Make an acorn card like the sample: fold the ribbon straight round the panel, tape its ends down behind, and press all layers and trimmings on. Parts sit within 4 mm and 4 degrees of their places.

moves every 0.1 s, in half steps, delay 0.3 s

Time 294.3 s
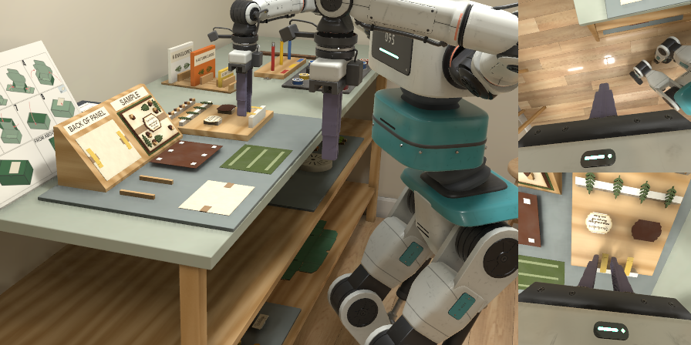C521 R493646727500600501529499596029e547575779 L533611546501600500535500594000e602555520

hold
R500494500
R500490500
R500482500
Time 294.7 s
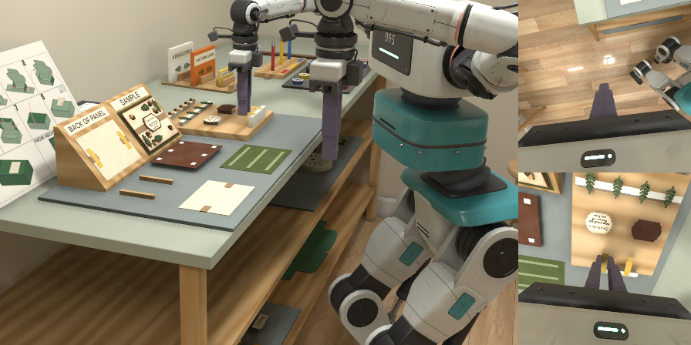C521 R493646727500600501529499596015e547575779 L533611546501600500535500594000e602555520

R499476493
R495478460500504500500
R491486422500506500500e448458466
R485494393500506500500e427446444
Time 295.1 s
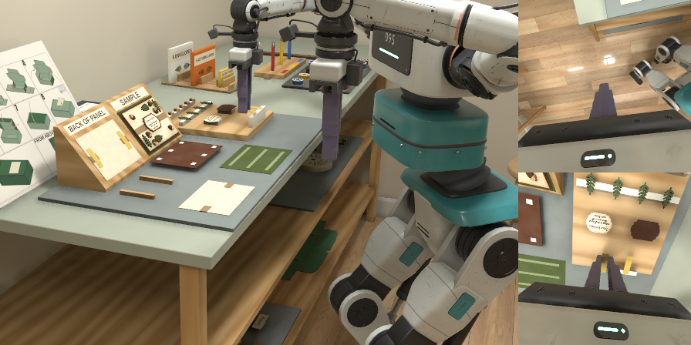C521 R493643727500600501529500596015e548575779 L533611546501600500535500594000e602555520

R483496376498508499500e416448426
R483498367498508499500e414456411
R483500365497508501500e421462402
R483500365497508501500
